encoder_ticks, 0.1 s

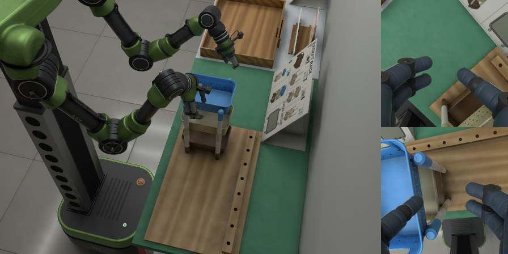R joints -17 22 126 -141 107 -51, 534 -17 1250, 33 9 -94, -4 -99 -11, 50, tips 0 -34 145, 12 33 147, -12 33 147. L joints 14 15 117 27 -97 124, 581 316 1150, 22 20 -95, 68 -74 0, 29, tips 0 24 146, 12 -22 146, -12 -23 146. Torso joints 771. Base. Camera 762 -953 2483, -16 56 -81, 97 26 -1
1859,2303,3482,443,3271,1472,50,0,-34,145,12,33,147,-12,33,147,2208,2222,3381,2358,946,3462,29,0,24,146,12,-22,146,-12,-23,146,771,0,0,2048

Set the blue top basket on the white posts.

1924,2284,3503,463,3310,1446,50,0,-34,145,12,33,147,-12,33,147,2208,2222,3382,2358,946,3462,29,0,23,145,12,-23,146,-12,-22,146,771,0,0,2048
